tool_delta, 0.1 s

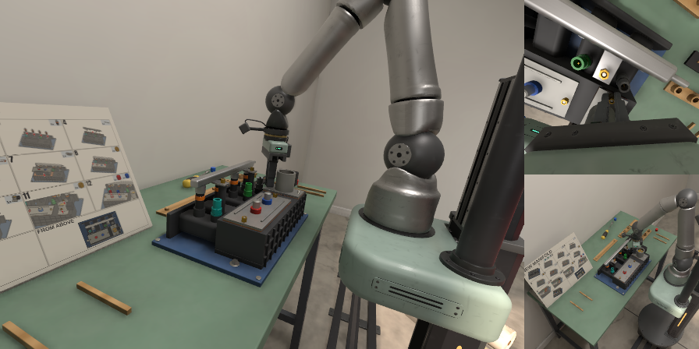R 45 205 703, 0 100 0, -17 0 99, 9. Base. Camera 311, 3 26 97, 99 -12 0

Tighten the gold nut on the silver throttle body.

R500501500500500532491
